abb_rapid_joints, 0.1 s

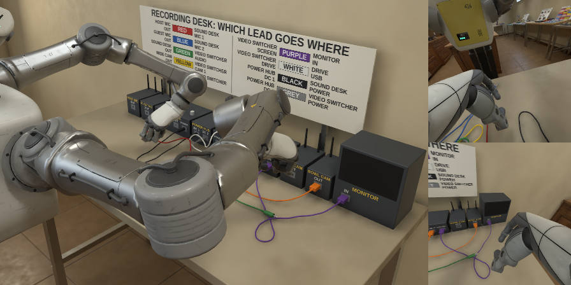R joints 124 119 -120 122 -105 55 -99, 500 -444 1092, 27 33 -91, 77 -64 0, 10, tips 17 32 122, 18 69 124, 7 47 80, -11 43 71. L joints 101 24 -115 60 -41 104 54, 558 78 973, -3 40 -92, 100 8 0, 10, tips 17 -32 122, 18 -69 123, 7 -47 80, -11 -44 71. Torso joints 700. Base. Camera -240 -939 1609, 65 60 -45, 68 -73 0
T_ROB_R: MoveAbsJ [124.5,118.9,-119.6,122.4,-105.4,55.4,-99.2], vmax, fine, tool0;
T_ROB_R: g_MoveTo 10.0;
T_ROB_R: Set_thumb [16.6,32.1,122.2];
T_ROB_R: Set_index [18.4,69.0,123.8];
T_ROB_R: Set_middle [7.2,47.4,79.7];
T_ROB_R: Set_ring [-10.7,43.4,71.2];
T_ROB_L: MoveAbsJ [101.0,24.3,-115.3,60.4,-41.3,103.6,54.5], vmax, fine, tool0;
T_ROB_L: g_MoveTo 10.0;
T_ROB_L: Set_thumb [16.6,-31.9,121.7];
T_ROB_L: Set_index [18.0,-69.4,123.5];
T_ROB_L: Set_middle [7.1,-46.9,79.9];
T_ROB_L: Set_ring [-10.6,-43.7,71.1];
Set_torso [700.1];
Set_base [0.0,0.0,0.0];

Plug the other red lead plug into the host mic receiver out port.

T_ROB_R: g_MoveTo 9.8;
T_ROB_R: Set_thumb [17.1,32.0,122.2];
T_ROB_R: Set_middle [7.1,47.5,79.8];
T_ROB_R: Set_ring [-10.7,43.3,71.6];
T_ROB_L: MoveAbsJ [98.8,26.7,-114.3,62.1,-35.4,98.9,66.2], vmax, fine, tool0;
T_ROB_L: g_MoveTo 9.8;
T_ROB_L: Set_thumb [16.8,-31.7,121.7];
T_ROB_L: Set_index [17.9,-69.2,123.5];
T_ROB_L: Set_middle [7.1,-46.7,79.3];
T_ROB_L: Set_ring [-10.6,-44.1,70.7];
Set_base [0.0,0.1,0.0];
